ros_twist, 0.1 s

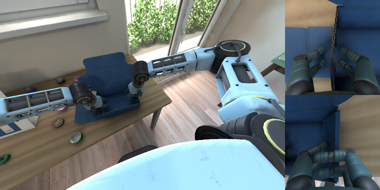R 447 -93 52, 19 16 -97, -2 -99 -16, 0, tips 19 -20 131, 19 -21 85, -19 -21 85, -19 -20 129. L 459 125 22, 25 0 -97, -2 -100 0, 36, tips 19 26 131, 19 -26 131, -19 -26 130, -19 25 130. Base. Head -20 55. Camera 117 -26 536, 53 -20 -82, -35 -94 0

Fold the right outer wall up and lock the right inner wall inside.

right_twist: {linear: {x: 0.000, y: -0.009, z: 0.006}, angular: {x: -0.66, y: 0.03, z: 0.02}}
right_gripper: {position: 0.000}
right_thumb: {thumb_x: 0.000, thumb_y: 0.000, thumb_z: 0.000}
right_index: {index_x: 0.000, index_y: 0.000, index_z: 0.000}
right_middle: {middle_x: 0.000, middle_y: -0.005, middle_z: -0.017}
right_ring: {ring_x: 0.000, ring_y: 0.000, ring_z: 0.000}
left_twist: {linear: {x: -0.002, y: 0.003, z: -0.004}, angular: {x: 0.00, y: 0.00, z: 0.00}}
left_gripper: {position: 0.036}
left_thumb: {thumb_x: 0.000, thumb_y: 0.000, thumb_z: 0.000}
left_index: {index_x: 0.000, index_y: 0.000, index_z: 0.000}
left_middle: {middle_x: 0.000, middle_y: 0.000, middle_z: 0.000}
left_ring: {ring_x: 0.000, ring_y: 0.010, ring_z: 0.005}
cmd_vel: {linear: {x: 0.000, y: 0.000}, angular: {z: 0.00}}
head: {pan: 0.00, tilt: 0.00}
